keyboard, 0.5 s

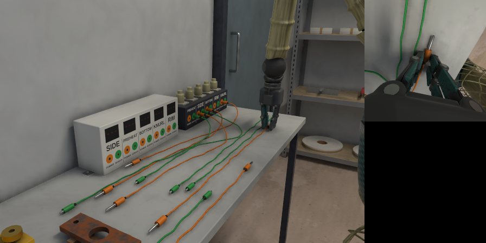R 346 410 1189, 0 100 3, 84 1 -54, 19. Camera 433, 0 32 95, 100 1 0

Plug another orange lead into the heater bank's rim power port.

> a2 f8 w1 x19
